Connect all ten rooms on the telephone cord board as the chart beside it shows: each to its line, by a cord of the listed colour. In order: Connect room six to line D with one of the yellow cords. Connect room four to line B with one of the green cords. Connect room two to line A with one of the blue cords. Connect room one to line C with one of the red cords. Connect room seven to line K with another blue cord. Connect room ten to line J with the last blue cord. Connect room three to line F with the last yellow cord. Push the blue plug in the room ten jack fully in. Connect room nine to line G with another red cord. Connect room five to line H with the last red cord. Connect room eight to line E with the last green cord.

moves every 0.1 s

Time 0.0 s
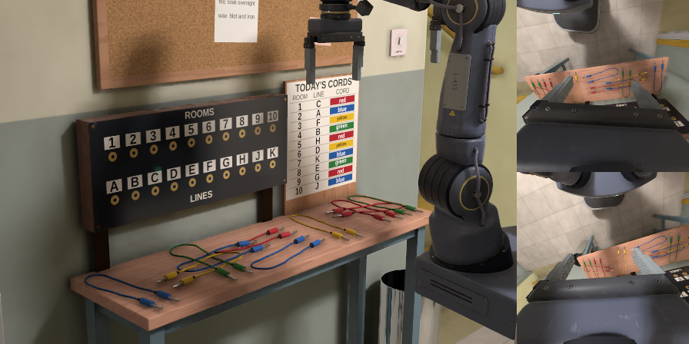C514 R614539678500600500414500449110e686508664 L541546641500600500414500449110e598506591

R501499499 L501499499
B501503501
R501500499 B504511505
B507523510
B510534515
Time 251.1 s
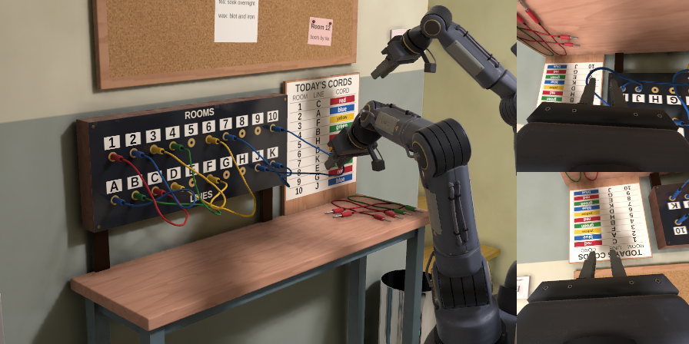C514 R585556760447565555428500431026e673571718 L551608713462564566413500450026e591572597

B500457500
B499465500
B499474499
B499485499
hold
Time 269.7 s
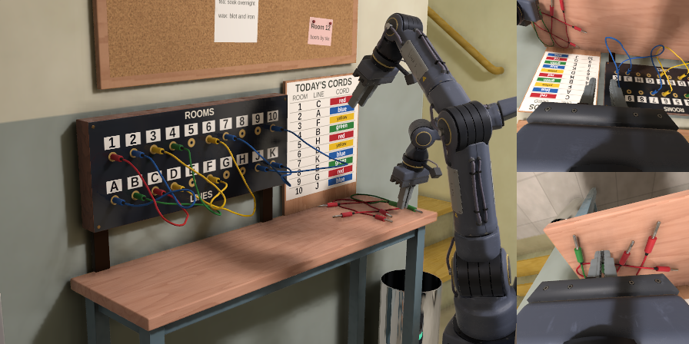C514 R604652762484597520421500438005e688575739 L562569710460582541428500431026e608568627

R484501528501493500500e486511517
R488501520501496500500
R493501512501497501500 L501499499
R501501502
R506502494
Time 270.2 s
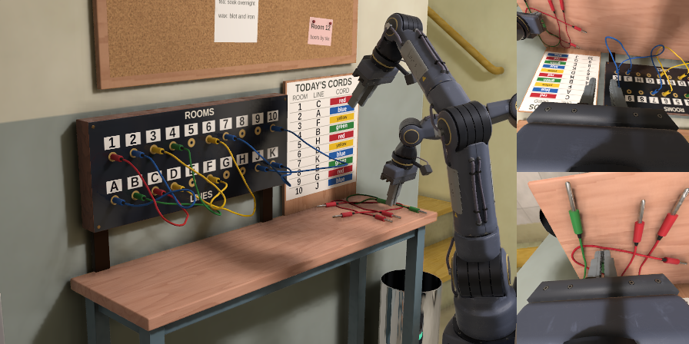C514 R599653772482597519427500432005e684578744 L562569710460582541428500431026e608568627

R506501494
hold
R501499499
hold
hold
hold
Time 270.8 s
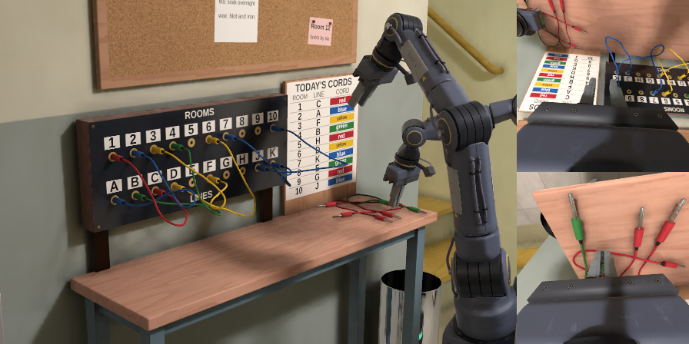C514 R601653770482597519427500432005e685577744 L562569710460582541428500431026e608568627

R499502501495500496500
R498504501492500492515
R499504501494500494500
hold
hold
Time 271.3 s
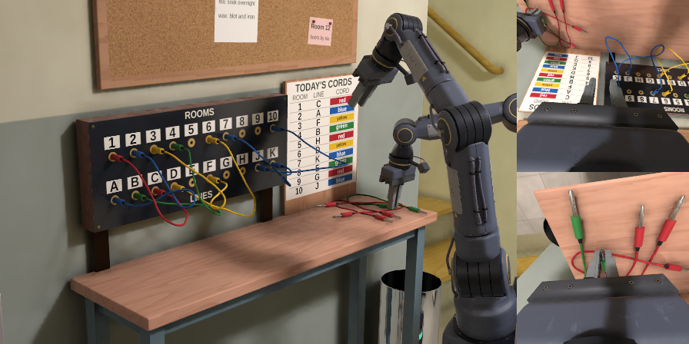C514 R600655771490599511427500432016e680580747 L562569710460582541428500431026e608568627

hold
hold
R500497498500500500505
R500484494501500501500
R500471487502499502500
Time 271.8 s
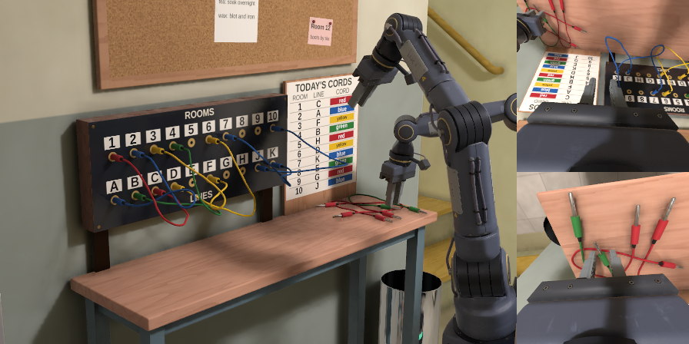C514 R600650769489599512427500432025e681579746 L562569710460582541428500431026e608568627

R499472475503498503500
R497478464504497503500
R497481460504497504500
R497482462504498504500
R499489477502499502500
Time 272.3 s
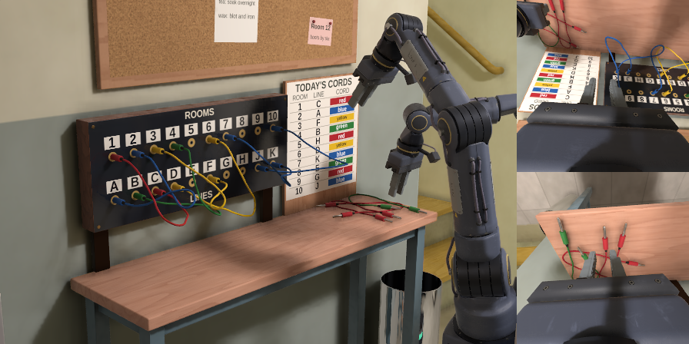C514 R598639751482597518430500429025e686574737 L562569710460582541428500431026e608568627

hold
hold
hold
R502514498
R503528497
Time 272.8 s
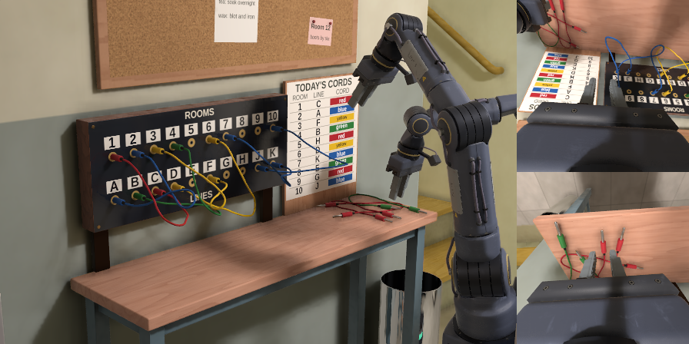C514 R598643750482597518430500429025e686574737 L562569710460582541428500431026e608568627

R503531497500499501500
R503526498
R502521498
R501516499
R500508499
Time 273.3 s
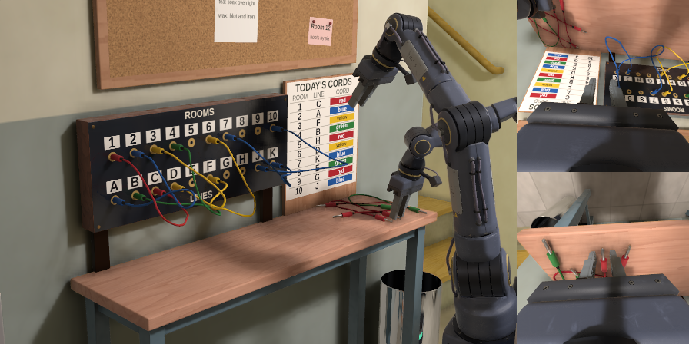C514 R599656749481597518430500428025e685575738 L562569710460582541428500431026e608568627

hold
hold
R501499500500500500475
hold
hold
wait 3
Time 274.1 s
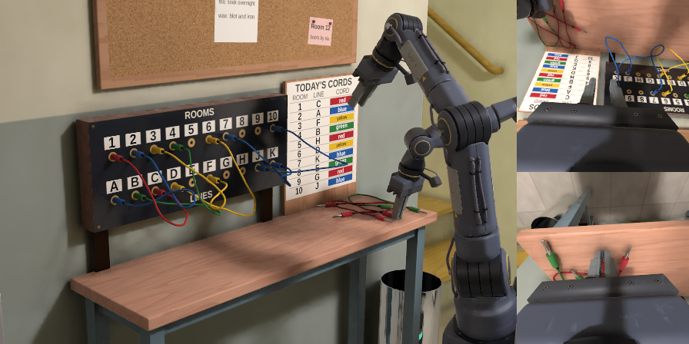C514 R599656749481597518430500428005e685575739 L562569710460582541428500431026e608568627

hold
hold
R500498500
R499493501500499500500
R497488503500496500500
R492490508500490500500
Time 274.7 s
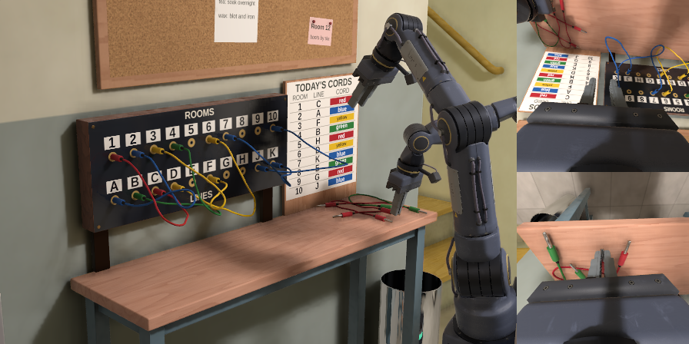C514 R598653750481597517434500425005e685575739 L562569710460582541428500431026e608568627

R487496514500485500500
R484500518501484500500
R484500519501486501500
R484499520500487501500
R484500521500489500500
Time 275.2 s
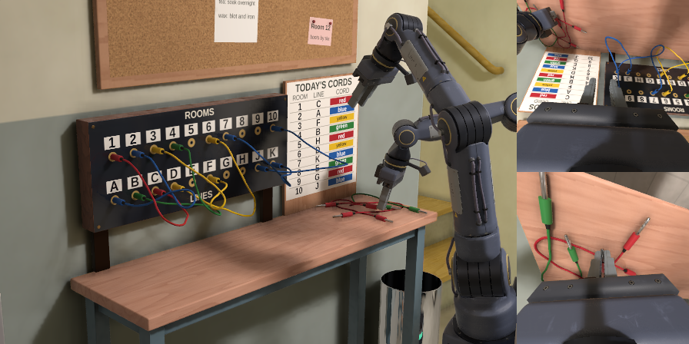C514 R589652761477597511457500410005e680579745 L562569710460582541428500431026e608568627

R486501520500490499500
R489500517500492499500
R498500509499497497500
R506501500498501495500
R507500497499502496500
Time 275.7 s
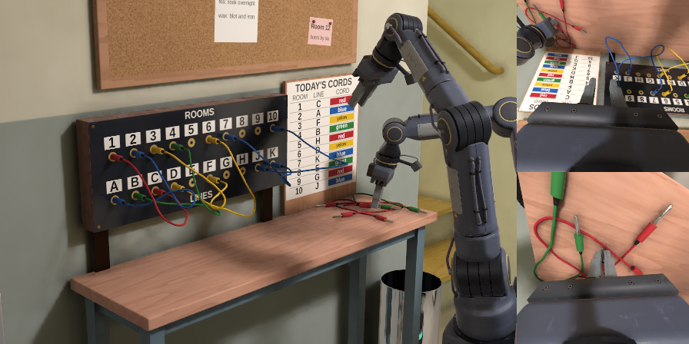C514 R587653766481598507464500407005e674584749 L562569710460582541428500431026e608568627

hold
R501499500
hold
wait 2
R501503500499500498500
R501505500499500497514
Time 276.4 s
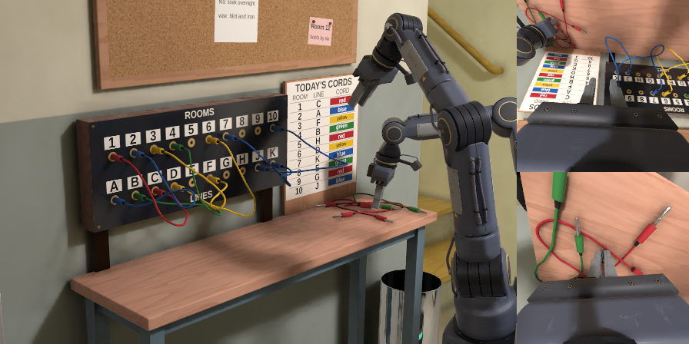C514 R587654766483598506464500407005e673584749 L562569710460582541428500431026e608568627

R500504499499500498500
hold
R501499500
R501499500e500503504
hold
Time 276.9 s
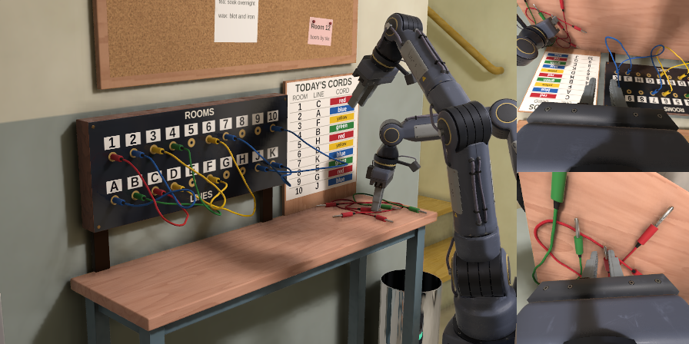C514 R587655766485599505464500407019e672585750 L562569710460582541428500431026e608568627

R501497500500500500507
R502482500501499502500
R504467500502497505500
R507463501503495510500
R509468503504494513500
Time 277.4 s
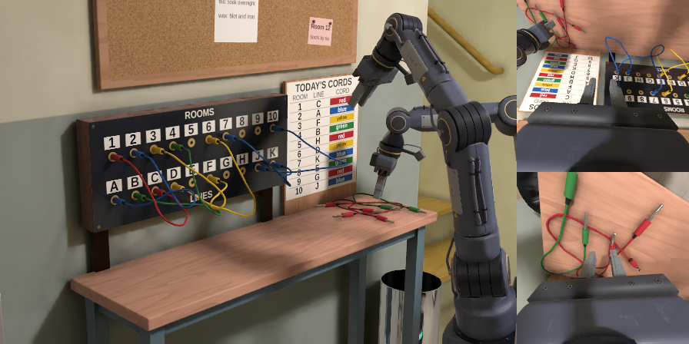C514 R588644767477597507468500405026e679582748 L562569710460582541428500431026e608568627

R510471504504494514500
R510472503504494514500
R507482502503496509500
R502494500
hold
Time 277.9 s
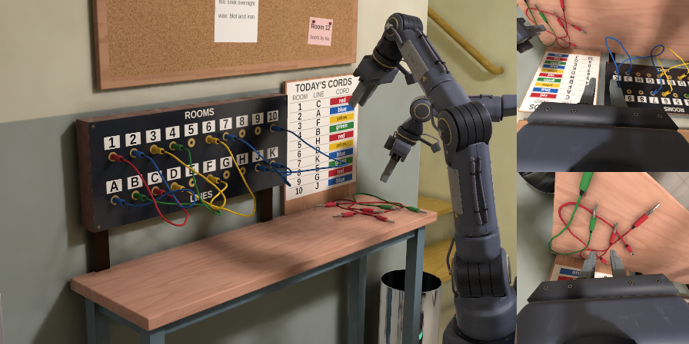C514 R592633768459591510476500403026e693577744 L562569710460582541428500431026e608568627

hold
R495501520501496506505 L505508503500497501500
R489502542501491513500 L510519507500493502500
R489504550501490515500 L516530512500489502500
R488503550502490516500 L520538514501485502500
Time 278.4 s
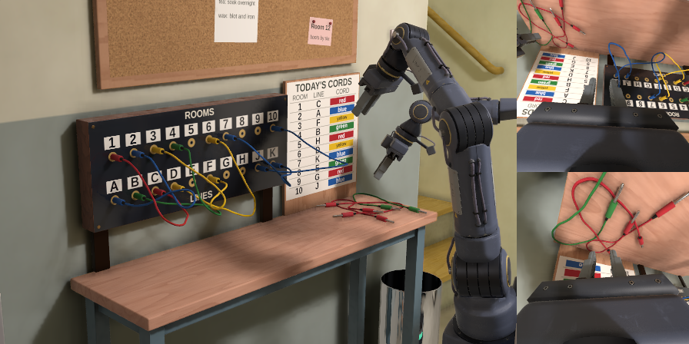C514 R588634783445583506486498401026e694581751 L566577713455581537435499424026e609568625

R488502548502489515500 L521541515501484502500
R489502544502490514500 L520541515501485503500
R494502527502494509500 L520541516501485503500
R498500509 L521542515501484502500
L521541514501484502500e522497528
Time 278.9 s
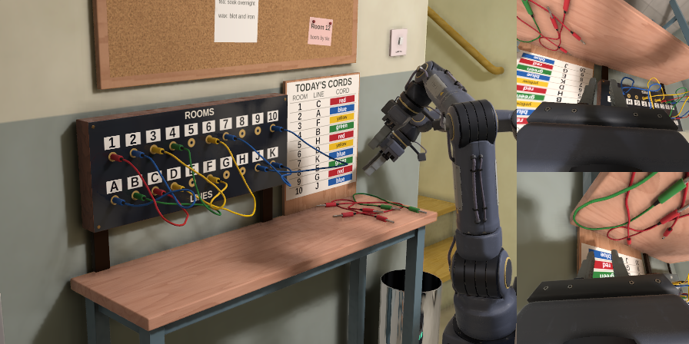C514 R584635801430571500500500400031e694591763 L577600722441578523461497408026e614567631

L519541516501484502500
L516540518501484502500
L510538520501484502500
L503536522501484503500
L497533525501484503500
